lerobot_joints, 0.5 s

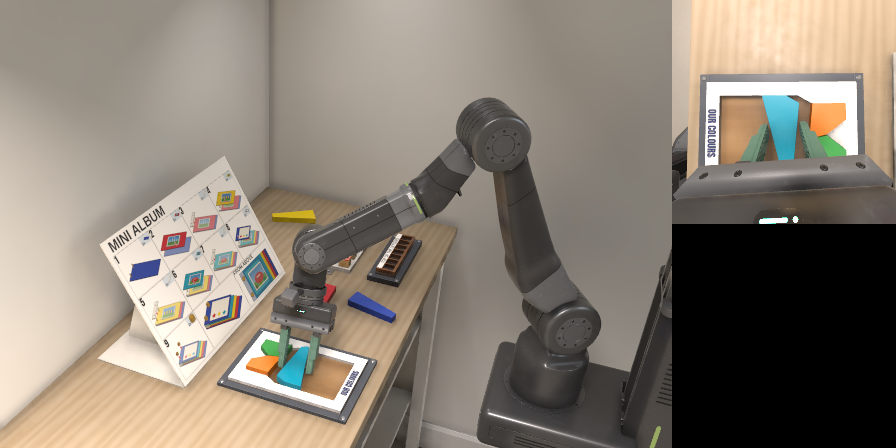R joints -30 34 84 24 54 103, 506 274 25, -2 37 -93, 100 7 1, 44. Torso joints 306. Base. Camera 111 1247 906, 28 -83 -48, -94 -35 5
{"j1.pos": -30.1, "j2.pos": 34.3, "j3.pos": 83.5, "j4.pos": 23.7, "j5.pos": 54.2, "j6.pos": 103.3, "grip.pos": 40, "t1.pos": 305.6, "forward.pos": 0.0, "left.pos": 0.0, "turn_left.pos": 0.0}

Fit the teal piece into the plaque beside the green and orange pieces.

{"j1.pos": -32.4, "j2.pos": 30.0, "j3.pos": 90.3, "j4.pos": 23.0, "j5.pos": 40.0, "j6.pos": 95.8, "grip.pos": 40, "t1.pos": 305.6, "forward.pos": 0.0, "left.pos": 0.1, "turn_left.pos": 0.0}
